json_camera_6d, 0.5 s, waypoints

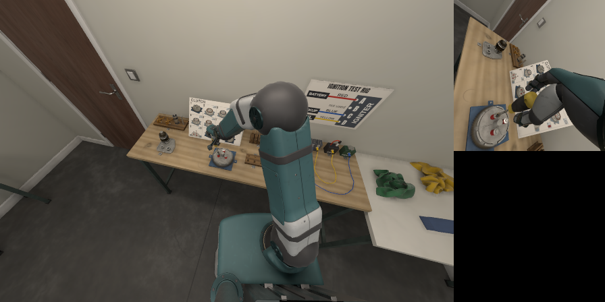R -70 -66 846, 6 43 90, -57 -73 38, 58, tips 15 10 125, 24 83 125, 6 83 125. Base. Head 1 54. Camera 925, 0 -59 -81
{"arm": {"position": [-0.070, -0.066, 0.846], "rotation": [-0.823, 0.530, -0.203, -0.565, -0.730, 0.384], "gripper": 0.058, "thumb": [0.015, 0.010, 0.125], "index": [0.024, 0.083, 0.125], "middle": [0.006, 0.083, 0.125]}, "base": [0.000, 0.000, 0.000], "head": [0.017, 0.943]}

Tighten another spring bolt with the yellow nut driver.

{"arm": {"position": [-0.070, -0.066, 0.846], "rotation": [-0.824, 0.530, -0.201, -0.564, -0.730, 0.385], "gripper": 0.042, "thumb": [0.015, 0.017, 0.125], "index": [0.024, 0.074, 0.125], "middle": [0.006, 0.073, 0.125]}, "base": [0.000, 0.000, 0.000], "head": [0.015, 0.941]}
